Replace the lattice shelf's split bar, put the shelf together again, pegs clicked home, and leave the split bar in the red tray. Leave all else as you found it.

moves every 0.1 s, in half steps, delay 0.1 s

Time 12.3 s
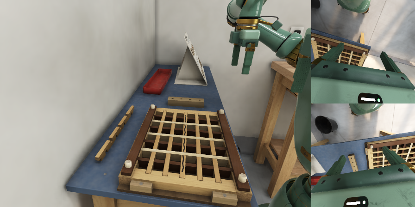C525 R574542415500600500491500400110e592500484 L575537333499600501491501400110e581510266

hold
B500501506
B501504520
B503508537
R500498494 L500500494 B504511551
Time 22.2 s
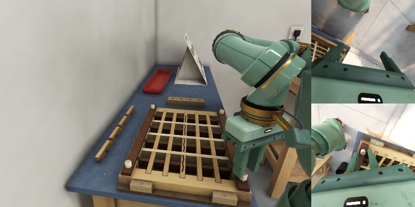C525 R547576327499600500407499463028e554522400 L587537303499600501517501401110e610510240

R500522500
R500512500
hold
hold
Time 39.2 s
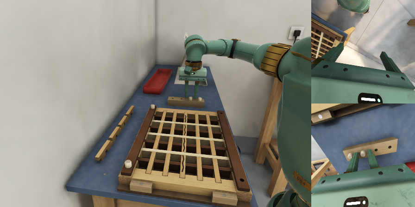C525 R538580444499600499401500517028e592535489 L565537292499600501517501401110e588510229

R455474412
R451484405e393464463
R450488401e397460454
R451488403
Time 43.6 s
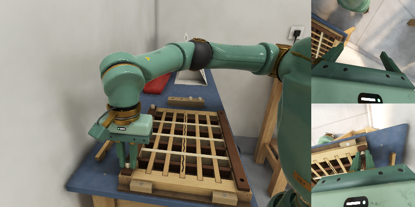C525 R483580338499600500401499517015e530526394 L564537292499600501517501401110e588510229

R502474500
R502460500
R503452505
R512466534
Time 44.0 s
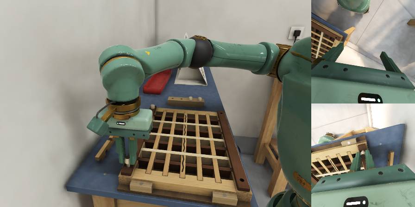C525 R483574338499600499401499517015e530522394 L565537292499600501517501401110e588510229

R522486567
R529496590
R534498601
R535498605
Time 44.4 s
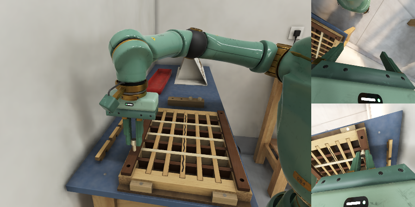C525 R488571353498600499401498517015e529519417 L565537292499600501517501401110e588510229

R535498605
R535498605
R535500607e530508602
R535500607
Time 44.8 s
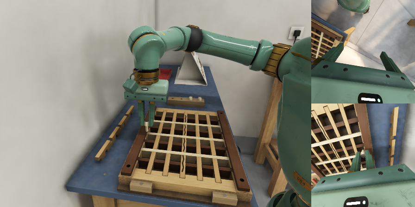C525 R495570375498600499401498517015e534519441 L565537292499600501517501401110e588510229

R535500605
R536500602
R536500602
R535502605
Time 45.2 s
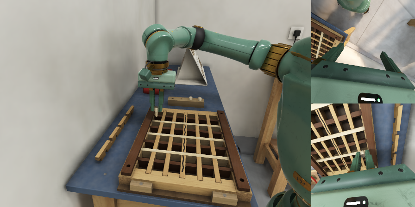C525 R502570397498600499401498517015e545521460 L565537292499600501517501401110e588510229

R535502605
R535502605
R535502605
R535502605
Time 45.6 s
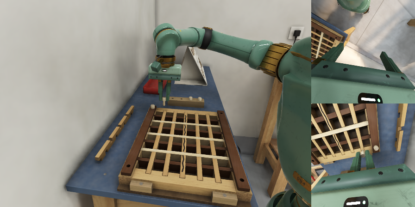C525 R510571419498600499401499517015e561524475 L565537292499600501517501401110e588510229

R535504605
R534506603501500498500
R533510599
R526512578
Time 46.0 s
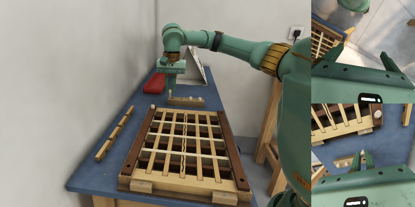C525 R517572441499600499401499517015e577529485 L565537292499600501517501401110e588510229

R518514551
R510514524
R504510507
R500506502
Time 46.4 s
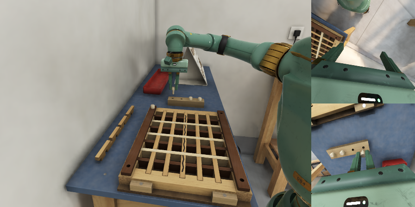C525 R520574450499600499401500517015e582532487 L565537292499600501517501401110e588510229

hold
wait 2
R502500500
hold
hold
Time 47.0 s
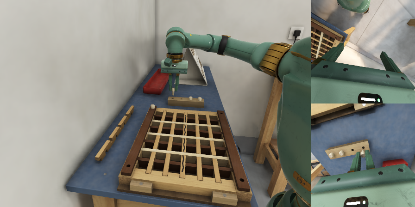C525 R520575450499600499401500517015e582532487 L565537292499600501517501401110e588510229

hold
R498508499
R497518495
R499520496
R500518498
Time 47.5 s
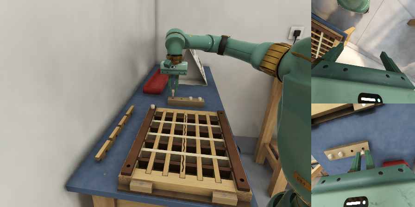C525 R519578449500600500401500517015e581532487 L565537292499600501517501401110e588510229

R502518500
R502520500
hold
R500502500
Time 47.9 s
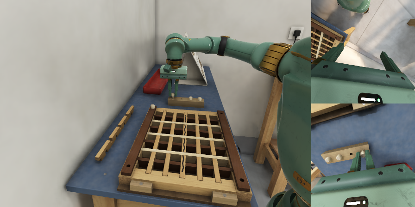C525 R519582449500600499401500517015e582533487 L565537292499600501517501401110e588510229

hold
hold
R500508500
R502514500500500500514
R502512500
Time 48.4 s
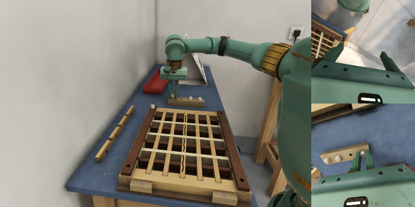C525 R519583449500600499401500517015e582533487 L565537292499600501517501401110e588510229

hold
hold
hold
hold
R500484502
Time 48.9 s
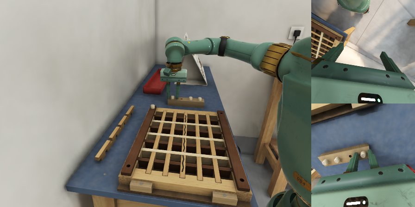C525 R519584449500600499401500517029e582533487 L565537292499600501517501401110e588510229

R497468497
R481460470
R462462441
R447472424e422462463
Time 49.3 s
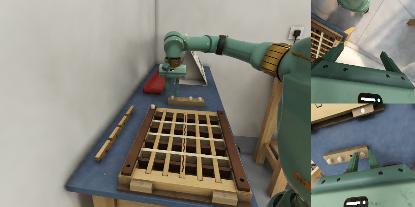C525 R515577443499600499401500517029e575530484 L565537292499600500517501401110e588510229

R444482417
R443488415
R443494415
R449508424
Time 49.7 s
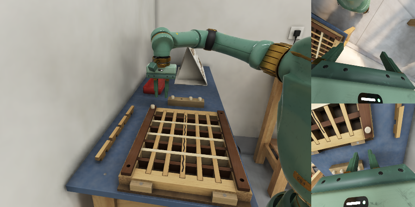C525 R502574425500600500401500517029e557523473 L565537292499600500517501401110e588510229

R459520440
R478528466
R494530491
R500520502
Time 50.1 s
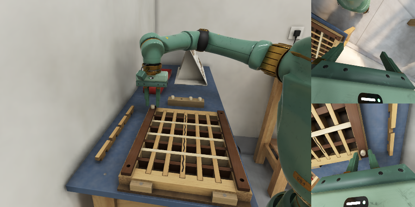C525 R497580417500600500401500517029e550525466 L565537292499600501517501401110e588510229

hold
R502500500
R502500500500500500471
hold
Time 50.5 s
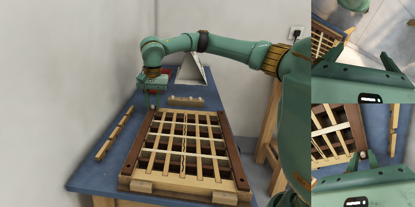C525 R497580417500600499401500517027e550525467 L565537292499600501517501401110e588510229

hold
hold
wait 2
R502494501
R502490501
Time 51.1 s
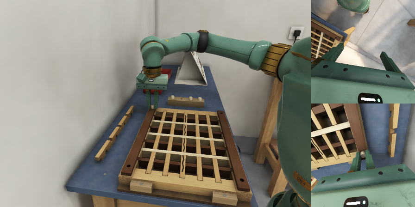C525 R497580417500600500401500517015e550525467 L565537292499600501517501401110e588510229

R500484500
R500476500
R500460500
R505448503
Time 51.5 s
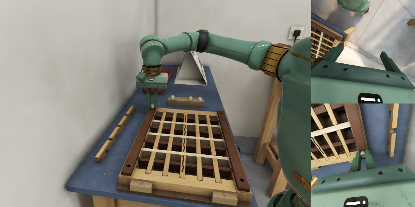C525 R497578417500600499401500517015e550523466 L565537292499600501517501401110e588510229

R524462523
R547482544500500500500
R564492561
R574496569
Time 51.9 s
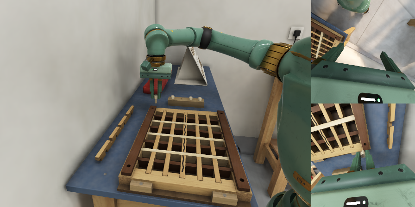C525 R503571423499600499401499517015e559523474 L565537292499600501517501401110e588510229

R576498571
R576498571
R574502569
R568508564
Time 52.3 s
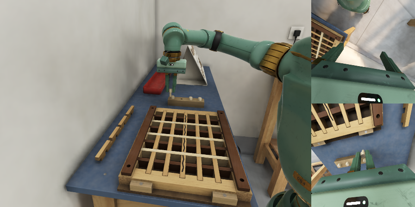C525 R519571438499600499401499517015e578529485 L565537292499600501517501401110e588510229

R553514549
R534516531
R516514515
R505510505
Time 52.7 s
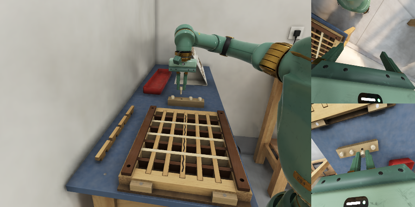C525 R529574447499600499401499517015e588534488 L565537292499600501517501401110e588510229

R502506501
hold
hold
R500500500
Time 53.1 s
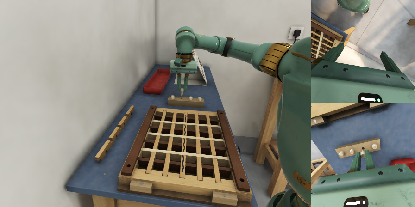C525 R529575448500600499401500517015e588534488 L565537292499600501517501401110e588510229

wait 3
R500510500
R500520498
R502522500
R502518500
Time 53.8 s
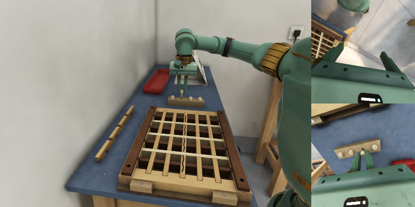C525 R529578448500600500401500517015e588535489 L565537292499600501517501401110e588510229

R502518500
R500518500
R500512500
hold
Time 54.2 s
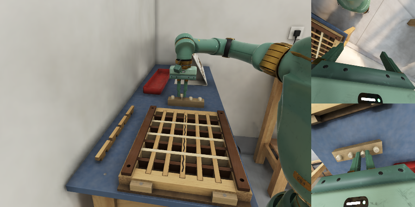C525 R529582448500600499401500517015e589535489 L565537292499600501517501401110e588510229

hold
hold
R500508500
R500514500500500500513
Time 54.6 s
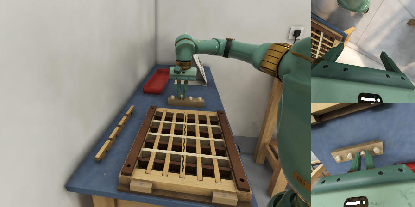C525 R529583448499600499401500517015e589535489 L565537292499600501517501401110e588510229

R502510500
hold
hold
hold
hold
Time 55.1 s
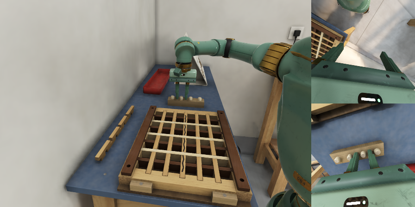C525 R529584447500600499401500517028e589535489 L565537292499600501517501401110e588510229

R500484502
R503470495
R512468462
R523472425500500500503
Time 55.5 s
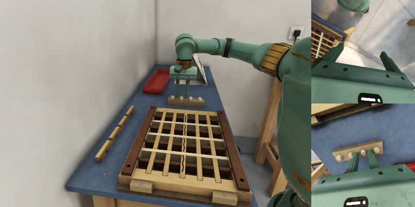C525 R530579444499600499401499517028e587534488 L565537292499600500517501401110e588510229

R529480405
R532486400
R533492396e434464474
R535492393e428456465 Le502500500
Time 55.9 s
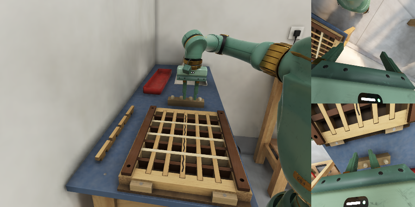C525 R536576423499600500401499517031e575529484 L565537292499600500517501401110e588510229

R535494395
R533496396
R533496394
R533496396498500500503
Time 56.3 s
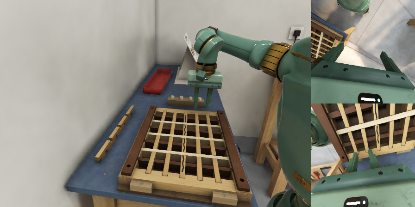C525 R543575401499600501401499517031e557520472 L565537292499600500517501401110e588510229

R535496393
R533498394
R533504396e430486393
R533508402e442492394
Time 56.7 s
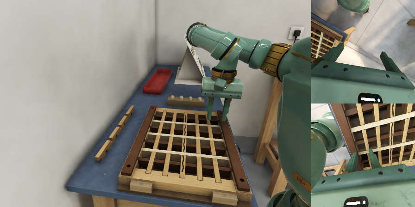C525 R550575379499600501401499517034e540516450 L565537292499600500517501401110e588510229

R525510422e459500413
R517514449
R509512475
R502506491
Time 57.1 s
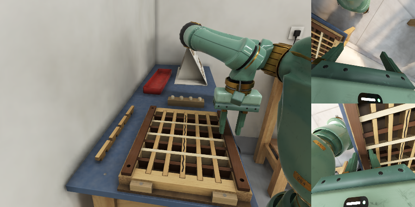C525 R554578367499600501401499517034e533517436 L565537292499600500517501401110e588510229

hold
hold
hold
R502512500
R502522500
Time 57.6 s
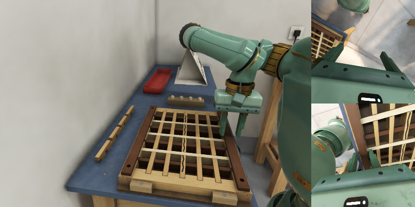C525 R553578367499600500401499517034e533517436 L565537292499600501517501401110e588510229

R500522500
R500518500
R502510500
hold
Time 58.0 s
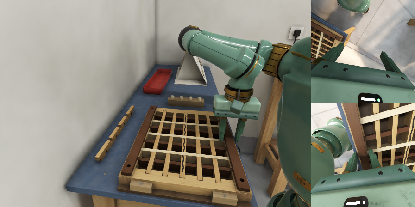C525 R553583367499600500401499517034e532520435 L565537292499600501517501401110e588510229

hold
R500500502500500500466
hold
hold
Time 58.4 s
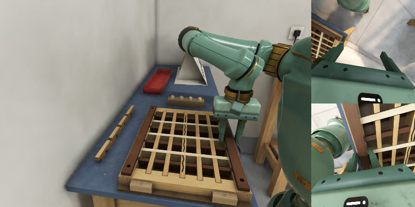C525 R553583367499600500401499517023e532520435 L565537292499600501517501401110e588510229

hold
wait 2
R502490500
R498480500
R475468506
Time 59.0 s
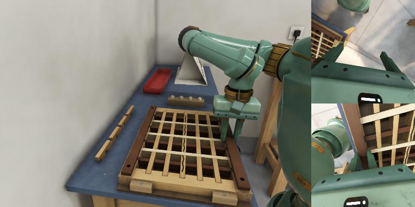C525 R553581367499600500401499517023e533519436 L565537292499600501517501401110e588510229

R449462512
R426466515
R410474519
R404480520
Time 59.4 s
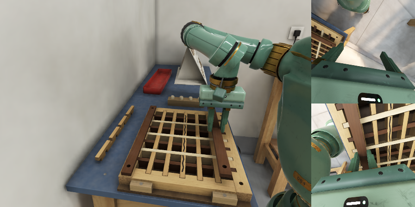C525 R538574370500600500401500517023e536515442 L565537292499600501517501401110e588510229

R403484523
R401488523
R400490521
R400492521
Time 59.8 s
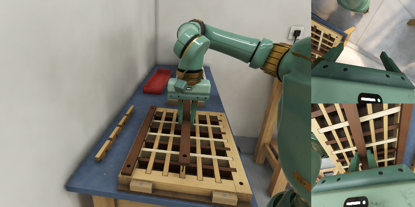C525 R517571375500600500401500517023e537514444 L565537292499600501517501401110e588510229

R400496521
R400502521
R402510521
R404522520
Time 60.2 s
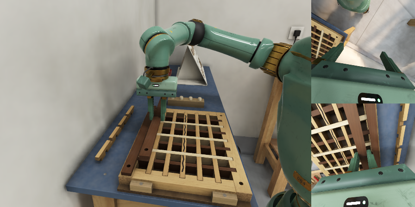C525 R496572379500600499401500517023e535515440 L565537292499600500517501401110e588510229

R408536519
R424554516
R443568511
R466564506
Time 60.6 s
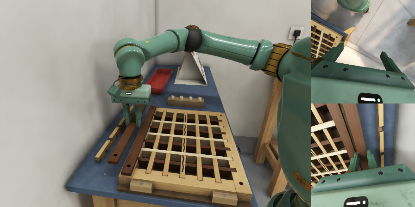C525 R479582383500600499401500517023e531521433 L565537292499600500517501401110e588510229

R486548501
R498530500
R502518500
R502510500
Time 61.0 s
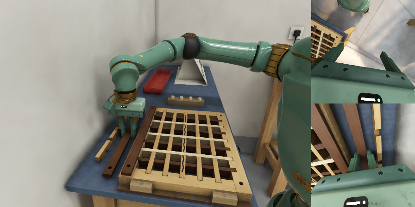C525 R477590383499600499401499517023e530526432 L565537292499600501517501401110e588510229

R502506500500500500511
hold
R502500500
hold
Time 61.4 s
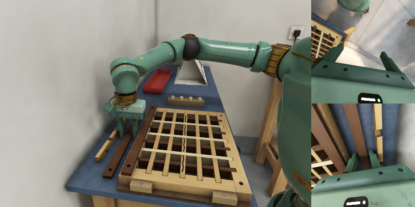C525 R477591383499600499401499517034e530526432 L565537292499600501517501401110e588510229

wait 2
R500486500
R502470500
R506438499
R514416497
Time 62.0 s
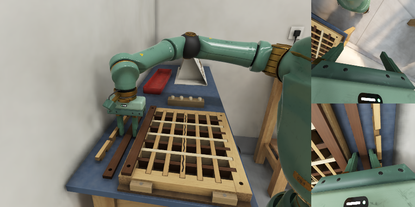C525 R477584383499600499401499517034e531523432 L565537292499600501517501401110e588510229

R540428485
R562458475
R559494478
R540518487
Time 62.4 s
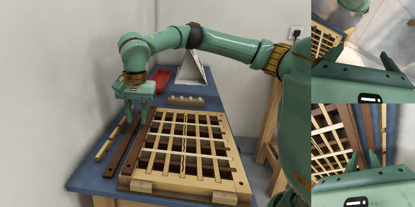C525 R488575379499600500401499517034e533517436 L565537292499600501517501401110e588510229

R521520493
R507510496
hold
hold
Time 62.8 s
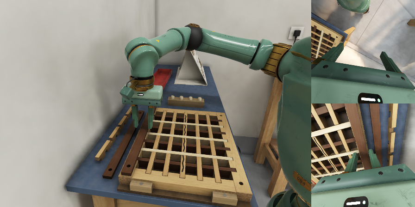C525 R490578378499600500401499517034e533518437 L565537292499600501517501401110e588510229

hold
R502510500
R504522499
R502524501
R500518502
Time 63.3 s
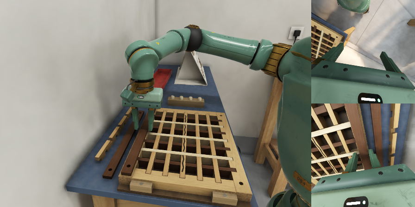C525 R490581377499600500401499517034e533520437 L565537292499600501517501401110e588510229

hold
R502502500
hold
R500500500500500500466
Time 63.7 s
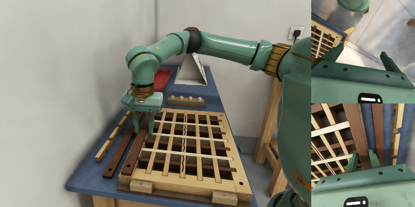C525 R490583378499600500401499517034e532521437 L565537292499600501517501401110e588510229

R500498500
hold
hold
hold
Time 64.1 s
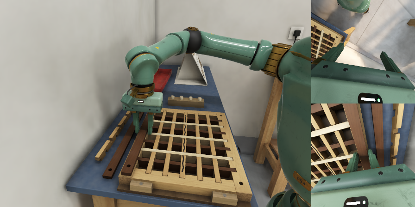C525 R490583378499600500401499517023e532521437 L565537292499600501517501401110e588510229

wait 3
R502490501
R497482503
R476480510
R455486519
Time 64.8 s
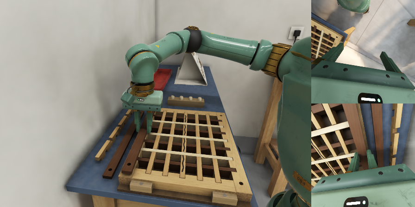C525 R489580378499600500401499517023e533519436 L565537292499600501517501401110e588510229

R446506523
R446526523
R464534514
R485530506
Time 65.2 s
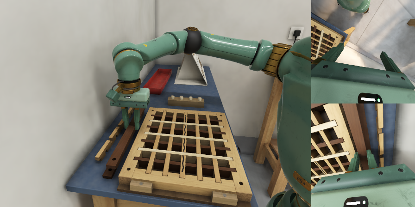C525 R478583382500600499401500517023e531522432 L565537292499600501517501401110e588510229

R499524502
R502516500
R502510500
R500504500500500500511
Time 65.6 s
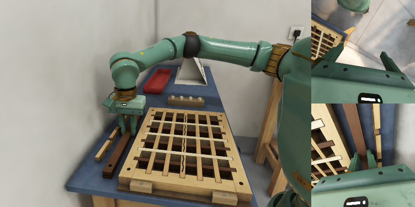C525 R477588383499600499401500517023e530525432 L565537292499600501517501401110e588510229

hold
R502500500
hold
hold
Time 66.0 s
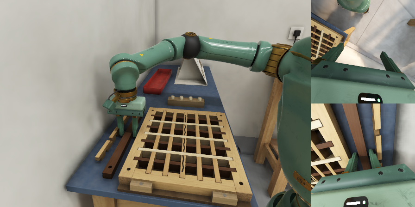C525 R477589383500600500401500517034e530525432 L565537292499600501517501401110e588510229

hold
R500486502
R502470500500502500500
R509448494500510500500
